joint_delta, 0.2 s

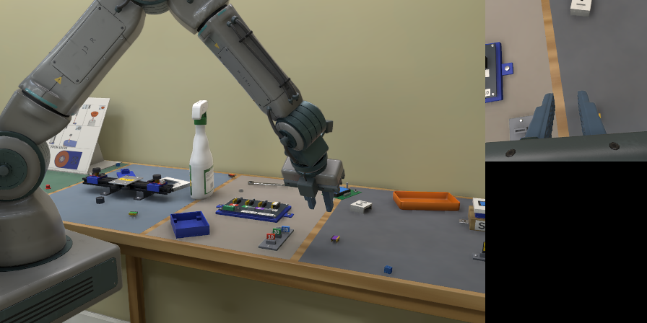R joints 40 35 -14 107 69 39 69, 501 -367 69, 57 6 -82, 9 -100 -1, 27. Torso joints 407. Base. Camera -357 -737 382, 81 53 -23, 55 -84 -1

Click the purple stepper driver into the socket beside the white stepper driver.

R587526544508613528351500 B500500500
